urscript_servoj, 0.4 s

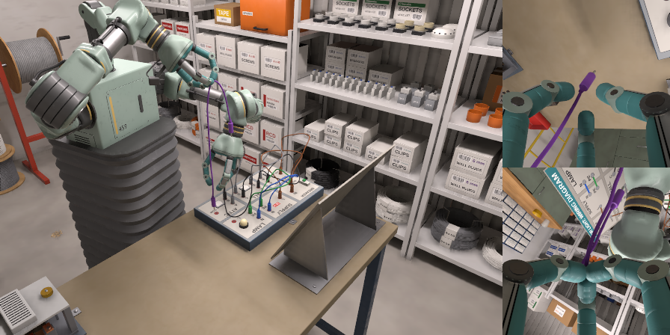R joints 117 32 -65 117 -133 112 112, 481 -59 546, 70 31 -64, -46 89 -7, 0, tips 0 -8 134, 7 4 133, -6 4 134. L joints 75 13 -61 92 -129 113 114, 479 -63 244, -11 -43 -90, 22 87 -44, 27, tips 0 20 147, 19 -11 146, -19 -11 146. Torso joints 449. Base. Camera 1012 -833 841, -41 76 -50, 88 47 -1
servoj([2.0423, 0.5537, -1.1338, 2.0414, -2.3286, 1.9570, 1.9622]) # right
rq_move(255) # right
set_thumb([0.000, -0.008, 0.134]) # right
set_index([0.007, 0.004, 0.133]) # right
set_middle([-0.006, 0.004, 0.134]) # right
servoj([1.3155, 0.2224, -1.0666, 1.6065, -2.2453, 1.9754, 1.9900]) # left
rq_move(207) # left
set_thumb([0.000, 0.020, 0.147]) # left
set_index([0.019, -0.011, 0.146]) # left
set_middle([-0.019, -0.011, 0.146]) # left
set_torso([0.449])
set_base([0.000, 0.000, 0.0000])

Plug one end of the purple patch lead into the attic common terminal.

set_thumb([0.000, -0.002, 0.129]) # right
set_index([-0.002, -0.002, 0.127]) # right
set_middle([0.003, -0.002, 0.127]) # right
servoj([1.2461, 0.1789, -1.1002, 1.5901, -2.2948, 1.9087, 2.0171]) # left
rq_move(220) # left
set_thumb([0.000, 0.017, 0.146]) # left
set_index([0.016, -0.009, 0.146]) # left
set_middle([-0.016, -0.009, 0.146]) # left
set_base([0.000, 0.000, -0.0003])
